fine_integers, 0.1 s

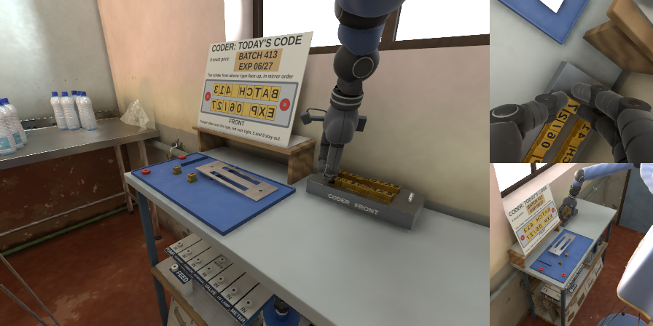R 831 -293 77, 21 24 -95, 78 55 31, 6, tips 0 -16 176, 15 9 176, -15 17 179. Base. Camera 313 -606 320, 58 73 -36, 78 -63 -2
83123,-29305,7665,13773,26974,4726,640,0,-1581,17589,1517,942,17560,-1517,1675,17863,0,0,0

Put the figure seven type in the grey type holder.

83237,-29929,7533,13768,26924,5008,0,0,-956,17353,1517,912,17546,-1517,745,17553,0,1,2
